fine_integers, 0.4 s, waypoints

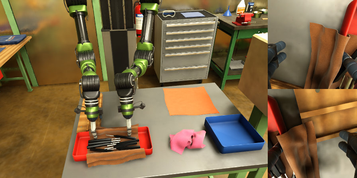R 633 -66 883, -20 -1 -98, -98 -2 20, 100, tips 0 -59 145, 12 58 147, -12 58 146. L 618 88 883, -21 -3 -98, 97 15 -21, 100, tips 0 60 145, 12 -58 147, -12 -58 147. Base. Camera 1353 162 1560, -84 -4 -54, -3 100 -4
63343,-6577,88284,21371,-20834,-2108,10004,0,-5942,14517,1152,5787,14708,-1152,5758,14634,61765,8766,88289,-19510,-22727,2375,9996,0,5954,14526,1152,-5751,14682,-1152,-5752,14684,0,0,0

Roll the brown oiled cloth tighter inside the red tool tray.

63163,-4576,88240,21372,-20823,-2125,9978,0,-5890,14521,1151,5825,14703,-1152,5768,14625,61901,7165,88330,-19504,-22728,2380,9984,0,5868,14526,1151,-5788,14676,-1151,-5790,14678,2,-16,0
